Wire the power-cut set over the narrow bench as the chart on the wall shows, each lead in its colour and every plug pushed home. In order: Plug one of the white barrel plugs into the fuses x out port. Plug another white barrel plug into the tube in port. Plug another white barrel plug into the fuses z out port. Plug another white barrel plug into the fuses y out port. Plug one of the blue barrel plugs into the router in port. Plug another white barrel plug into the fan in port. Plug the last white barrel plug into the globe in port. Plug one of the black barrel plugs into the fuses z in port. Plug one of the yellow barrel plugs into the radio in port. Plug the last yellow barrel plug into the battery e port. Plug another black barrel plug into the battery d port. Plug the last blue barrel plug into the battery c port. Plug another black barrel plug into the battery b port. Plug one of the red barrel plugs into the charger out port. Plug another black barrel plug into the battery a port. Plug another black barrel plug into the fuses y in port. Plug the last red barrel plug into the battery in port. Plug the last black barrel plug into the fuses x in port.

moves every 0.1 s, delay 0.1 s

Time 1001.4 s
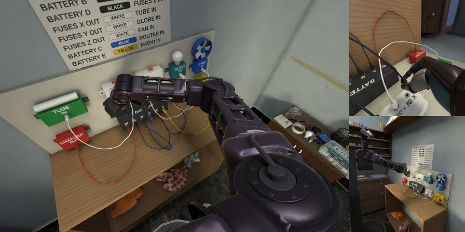C551 R446618356489566574429547447001t509529604i514549606m506537555r491535549l482535545e531578331 E463550

hold
R493499506501508500500
R487499514502515501500
R484499516502516502500t502507498i501493498m500500501r500500501
R486499514502512501500t501508497i501492497
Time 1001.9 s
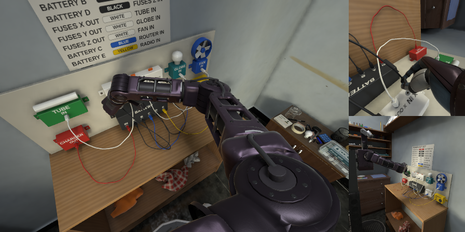C551 R443618359498565576423547457001t509529604i514549606m506537555r491535549l482535545e524579330 E463550

R490499510501507501500t501509497i501491497m500501499r500500499
R494499507t501510496i501490496l500500499
R496499505t502506499i500494498
R496498504t503505499i500495498
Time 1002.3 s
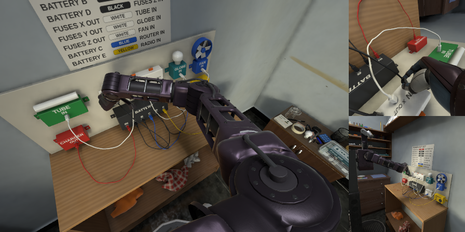C551 R439618364504565576419547464001t507529604i514548605m506538554r491535548l482534544e520578329 E463550

R497499503t503506499i501495498m500499501r500500501l501500501
Rt502509498i501494498
Rt501508498i501495499
Rt500509497i500494498
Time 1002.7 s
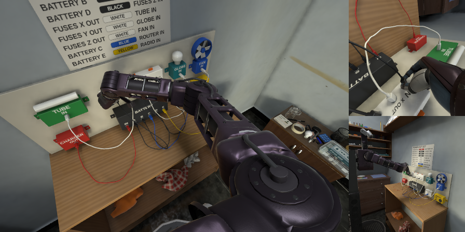C551 R438618365503564576419547464001t510529604i514548605m506537555r492535549l482534545e519578329 E463550

Rt500510497i501492497m500501499r500500499l500500499
Rt499510496i501490496m500501498r500500498
Rt499511496i502489496r500501498
Rt499520491i503481491r500500499
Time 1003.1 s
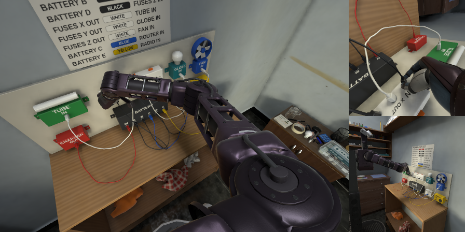C551 R438618365503564576419547464001t509529604i514548605m506538554r492536548l482534544e519578329 E463550

R500499501500499500500t502531485i505471484
R500499502500498499500t504533482i505469481
R499499503499496499500t506532483r500501499l500501499
R497500505498495499500i504473483
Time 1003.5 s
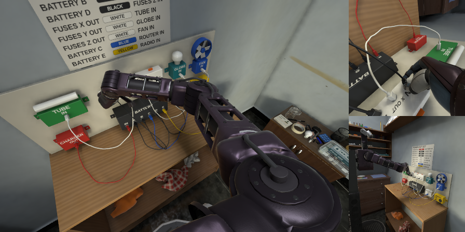C551 R438618366502565576420547462000t497536600i515541603m506538553r492536548l482535543e519578330 E463550

R497500505497495498500t518526487i504476484m500500499
R498499505498496498500t516512496i502490493
R499498503t509507498i499504505
R499498503t507509496i499503504
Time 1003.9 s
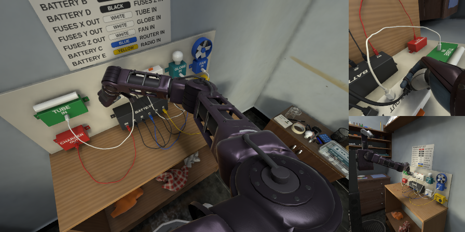C551 R438618368499567575423547457000t509550595i518521591m506540553r492536547l482535543e518576329 E463550

R499499502i500501501
Ri500498498
Ri501499499
R500500499
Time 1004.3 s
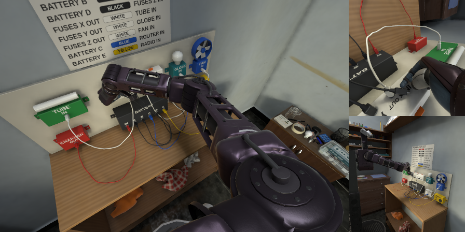C551 R437617369499566575423547457000t510551595i518521592m505540553r492536547l482535543e517576330 E463550

Rt505504498i499504503m500499499r499501498l500500499
Rt503497502i498511507m500500498
Rt502489505i497517510m500501498l500501498
Rt502483507i497522512m500499499l500501499
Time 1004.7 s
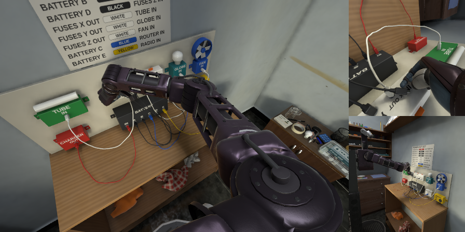C551 R437618369499566575423547457000t509550596i517525594m505541553r491537546l482536542e518576330 E463550

Rt502484507i499518509l500500501
R499499499t502485505i499518506m500498503r500500503l501498503
Rt502480504i499522505m500498506r500499505l501498506
Rt502479504i499521504m500497508r501497507l501498505
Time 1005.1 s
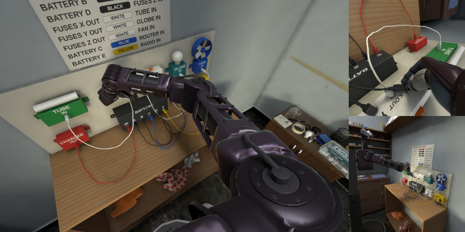C551 R437617369499567575423547457000t508536601i516545604m505538555r491536548l482534544e517576330 E463550

R500497496500498500500t502484503m500499507r500498505l500499504
R502494488499496500500t502493501i499504500l500499503
R504491483499495500500t502498500i499501500m500500502r500500502
R504490481499496500500t501500500l500500502
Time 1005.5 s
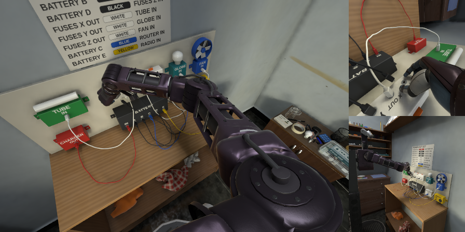C551 R438616365496567574425547453014t511521604i514557606m505537562r491534553l482533548e520576330 E463550

R502493485499497500500i499500500r500500502
R501497491
R500499497t501501501i499499500
hold
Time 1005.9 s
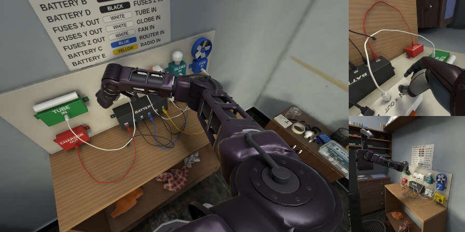C551 R439614362494568573427547451013t512521604i513558606m505537562r491534555l482533550e522576331 E463550

Rt501501500
hold
hold
hold
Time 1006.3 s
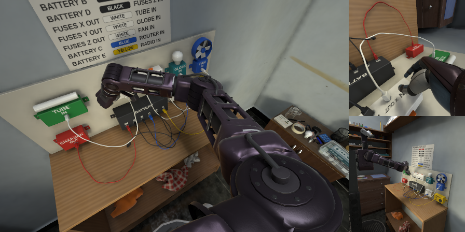C551 R439614362494568573427546451012t513522604i513557606m505537562r491534555l482533550e522576331 E463550

hold
hold
hold
hold
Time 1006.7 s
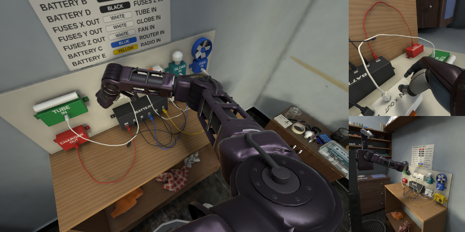C551 R439614362494568573427546451012t513522604i513557606m505537562r491534555l482533550e522576330 E463550

hold
hold
hold
R503492488
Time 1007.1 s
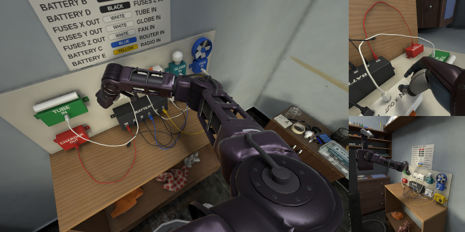C551 R439614362494568573427546451012t513522604i513557606m505537562r491534555l482533550e522576330 E463550

R509486477500501500500
R522484468499504501500
R535488464498506502500e537489504
R545493463497508503500e546482504
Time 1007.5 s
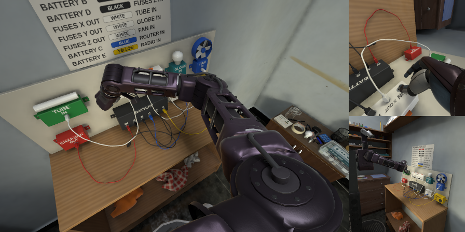C551 R445609353495568573425545453012t513522604i513557606m505537562r491534555l482533550e531574332 E463550

R549497464496510504500e548485500
R545500467496509503500e543494496
R539501471496508502500e537497494
R531501477497506502500
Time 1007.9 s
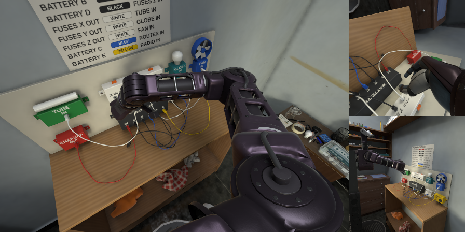C551 R463608340500571570417540460012t513522604i513557606m505537562r491534555l482533550e547570331 E463550

R524501483
R513500490
R505500496
hold
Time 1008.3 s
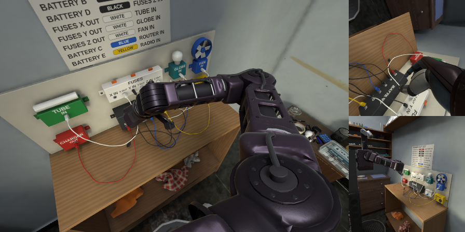C551 R472609334501573569415537462012t513522604i513557606m505537562r491534555l482533550e553569330 E463550

hold
R499500499500501500500
hold
hold
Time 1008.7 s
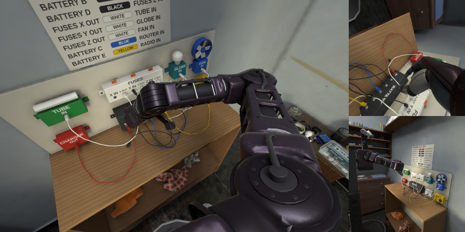C551 R472609334502573569415537463012t513522604i513557606m505537562r491534555l482533550e553570330 E463550

hold
R498510502499503501500
R496520505498508503500
R495523506497516506500
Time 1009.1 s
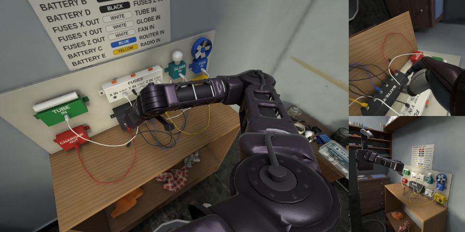C551 R471614336505574567411534469012t513522604i513557606m505537562r491534555l482533550e553572330 E463550

R495520505496523508500
R496517504495526510500
R495515504494526510500
R496513504494526510500e493512497
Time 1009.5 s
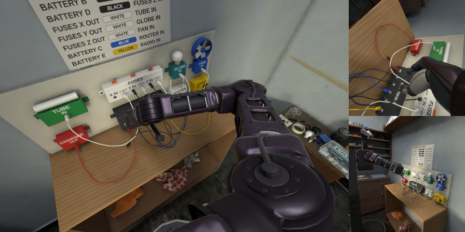C551 R470620338516580558403523496012t513522604i513557606m505537562r491534555l482533550e550579328 E463550

R496512504495527510500e491506500
R497512504495527510500e491500502
R497512504495526510500e490498503
R497511505495526510500e490496504
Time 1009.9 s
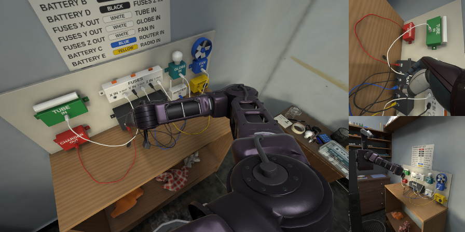C551 R469626339524588542407509535012t513522604i513557606m505537562r491534555l482533550e546580328 E463550

R497511505495526510500e489497504
R497511505494527510500e488494505
R497511505494527510500e486489506
R497512505494527510500e485486507
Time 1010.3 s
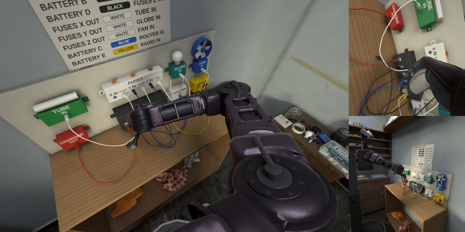C551 R468631341525593527422503563012t513522604i513557606m505537562r491534555l482533550e541578330 E463550

R498513506495526510500e485487506
R497515507495526510500e485493504
R496516508495525509500e486498502
R495518509496518507500e487500501
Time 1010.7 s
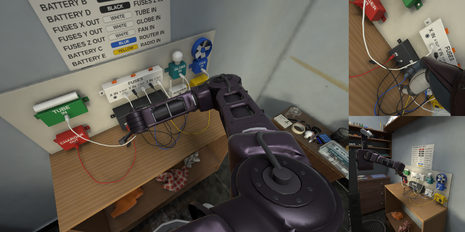C551 R467637344519598511449500586012t513522604i513557606m505537562r491534555l482533550e535574332 E463550

R495518510498511504500e489499501
R497512507
hold
hold
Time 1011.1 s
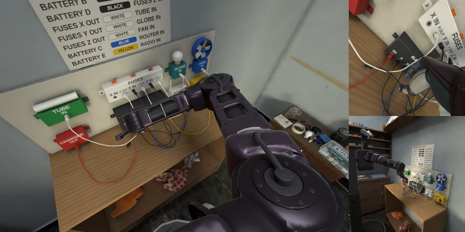C551 R465642347516598507458500591012t513522604i513557606m505537562r491534555l482533550e532574332 E463550

hold
R500499499500500500500
R500500499
R500507500
R501514500500500501500
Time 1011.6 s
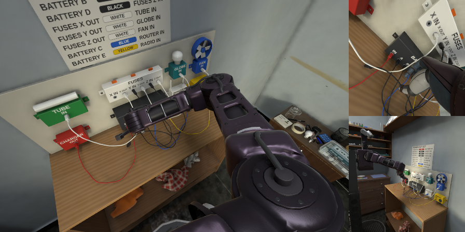C551 R465642347516598507458500591012t513522604i513557606m505537562r491534555l482533550e532575332 E463550

R501516500
R501513500
R500507500
hold
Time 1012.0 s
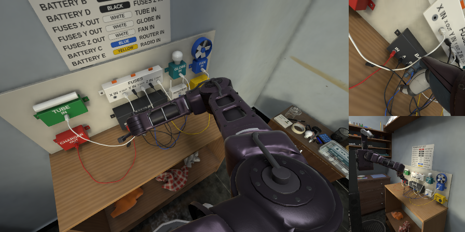C551 R466648348515599507458500591012t513522604i513557606m505537562r491534555l482533550e531578331 E463550

hold
Rt500504500i500493499
hold
Rt500504500i500494500
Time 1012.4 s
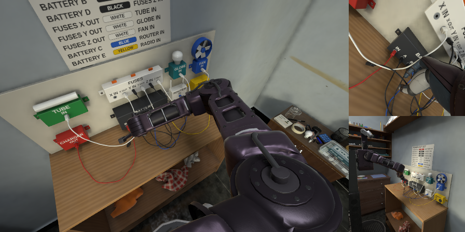C551 R466648347515599507458500591006t513525604i513551605m505537562r491534555l482533550e531578331 E463550

Rt500504500i500496500
Rt500504500i501496500
Rt500504500i501495500
Rt500504500i501495500
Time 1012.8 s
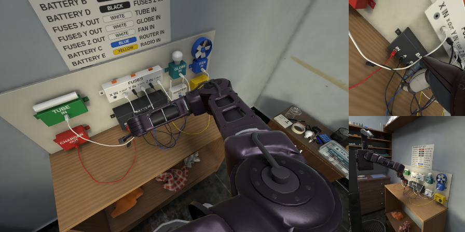C551 R466648347515599507458500591000t513530604i514546606m505537562r491534555l482533550e531578331 E463550

Rt500504500i500495500
Rt500504500i501495499
Rt500505500i501495499
Rt500506500i501495499
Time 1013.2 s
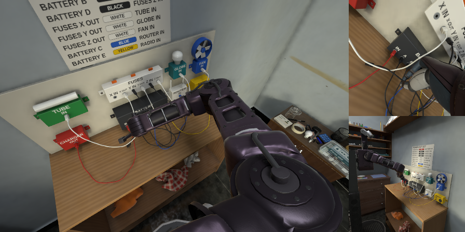C551 R466648348515599507458500591000t513532605i514544606m505537562r491534555l482533550e531578331 E463550

Rt500507499i500494498
Rt500508499
Rt501507498
Rt502511496i502490496m500500498r500500499l501500499
